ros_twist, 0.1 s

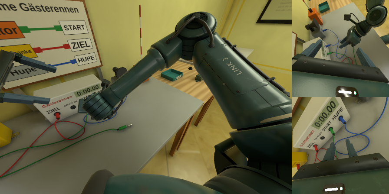R 487 58 86, 75 22 -62, -3 -93 -37, 35. L 456 145 245, 18 -78 -61, -92 9 -38, 110. Base. Camera 109 -32 396, 72 -29 -62, -38 -93 0

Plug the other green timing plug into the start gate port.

right_twist: {linear: {x: -0.087, y: -0.055, z: 0.005}, angular: {x: -0.23, y: 0.05, z: -0.63}}
right_gripper: {position: 0.035}
left_twist: {linear: {x: 0.000, y: 0.000, z: 0.000}, angular: {x: 0.00, y: 0.00, z: 0.00}}
left_gripper: {position: 0.110}
cmd_vel: {linear: {x: 0.000, y: 0.000}, angular: {z: 0.00}}
